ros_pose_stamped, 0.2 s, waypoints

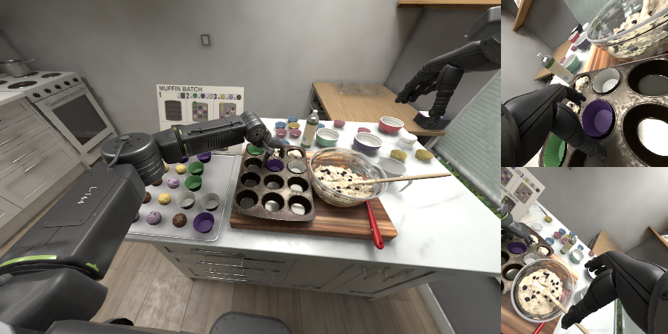R 477 -279 1292, 0 0 -100, 100 0 0, 81, tips 13 -10 103, 18 89 104, 3 90 105, -11 90 102, -24 88 86. L 618 -28 1008, 1 0 -100, -71 71 0, 81, tips 12 8 104, 20 -85 105, 5 -87 105, -8 -34 52, -18 -33 46. Base. Camera 136 7 1438, 71 8 -70, 11 -99 0
right_pose: {position: {x: 0.4767, y: -0.2787, z: 1.2917}, orientation: {x: -0.707, y: -0.707, z: 0.000, w: 0.002}}
right_gripper: {position: 0.0806}
right_thumb: {thumb_x: 0.0126, thumb_y: -0.0104, thumb_z: 0.1033}
right_index: {index_x: 0.0177, index_y: 0.0890, index_z: 0.1043}
right_middle: {middle_x: 0.0033, middle_y: 0.0896, middle_z: 0.1053}
right_ring: {ring_x: -0.0105, ring_y: 0.0899, ring_z: 0.1022}
right_little: {little_x: -0.0237, little_y: 0.0878, little_z: 0.0858}
left_pose: {position: {x: 0.6176, y: -0.0283, z: 1.0082}, orientation: {x: -0.383, y: 0.924, z: 0.000, w: 0.003}}
left_gripper: {position: 0.0806}
left_thumb: {thumb_x: 0.0123, thumb_y: 0.0075, thumb_z: 0.1038}
left_index: {index_x: 0.0204, index_y: -0.0854, index_z: 0.1052}
left_middle: {middle_x: 0.0052, middle_y: -0.0868, middle_z: 0.1051}
left_ring: {ring_x: -0.0082, ring_y: -0.0338, ring_z: 0.0517}
left_little: {little_x: -0.0184, little_y: -0.0334, little_z: 0.0464}
base: {forward: 0.0000, left: 0.0000, turn_left: 0.000}

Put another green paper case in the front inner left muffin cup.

right_pose: {position: {x: 0.4767, y: -0.2781, z: 1.2918}, orientation: {x: -0.707, y: -0.707, z: 0.001, w: 0.001}}
left_pose: {position: {x: 0.6158, y: 0.0135, z: 1.0169}, orientation: {x: -0.377, y: 0.926, z: 0.000, w: 0.003}}
left_thumb: {thumb_x: 0.0123, thumb_y: 0.0085, thumb_z: 0.1035}
left_index: {index_x: 0.0204, index_y: -0.0873, index_z: 0.1053}
left_middle: {middle_x: 0.0051, middle_y: -0.0874, middle_z: 0.1050}
left_ring: {ring_x: -0.0082, ring_y: -0.0339, ring_z: 0.0536}
left_little: {little_x: -0.0174, little_y: -0.0316, little_z: 0.0482}
base: {forward: 0.0001, left: -0.0001, turn_left: 0.000}
